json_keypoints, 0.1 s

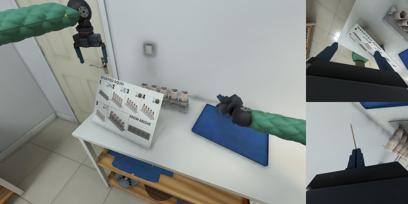R 770 -388 171, 98 6 -21, -17 80 -57, 2. L 806 297 375, 0 0 -100, 0 -100 0, 110. Base. Camera 149 -1 641, 77 0 -63, 0 -100 0
{"right": {"points": [652.8, -395.0, 196.2, 771.7, -396.3, 177.1, 768.0, -379.0, 164.8]}, "left": {"points": [806.1, 297.0, 494.5, 805.9, 232.2, 374.4, 805.9, 362.2, 374.7]}, "base": [0.0, 0.0, 0.000]}

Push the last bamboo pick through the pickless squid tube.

{"right": {"points": [657.8, -372.3, 195.8, 776.5, -361.7, 178.7, 771.6, -347.6, 165.3]}, "left": {"points": [805.8, 297.3, 494.8, 805.6, 232.4, 374.7, 805.6, 362.4, 374.8]}}
